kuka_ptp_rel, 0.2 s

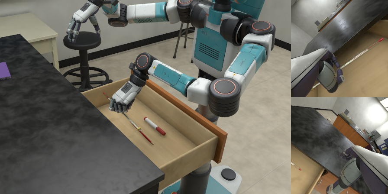R joints 65 52 -32 113 60 -103 38, 513 -269 1313, 0 0 -100, 100 0 0, 93, tips 15 -10 122, 21 103 119, 4 105 123, -13 105 119, -28 101 98. L joints 73 24 -86 108 37 -87 83, 507 -17 1088, 0 0 -100, -100 1 0, 0, tips 17 -37 103, 20 -58 103, 7 -32 70, -8 -29 65, -17 -31 57. Torso joints 575. Camera 1047 801 1810, -52 -65 -55, -80 60 4

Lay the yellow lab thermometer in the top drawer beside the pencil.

R: PTP_REL {A1 0.05, A2 0.00, A3 0.01, A4 -0.04, A5 0.03, A6 -0.02, A7 -0.03}
L: PTP_REL {A1 -4.09, A2 0.79, A3 -3.20, A4 0.38, A5 -5.27, A6 2.40, A7 2.61}
